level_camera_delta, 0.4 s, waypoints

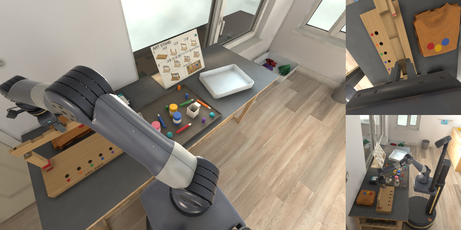R -480 553 344, 0 100 0, -62 0 78, 17. Base. Camera 784, 0 80 60, 100 0 0

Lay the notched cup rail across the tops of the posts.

R500510500500499500491 B500500500
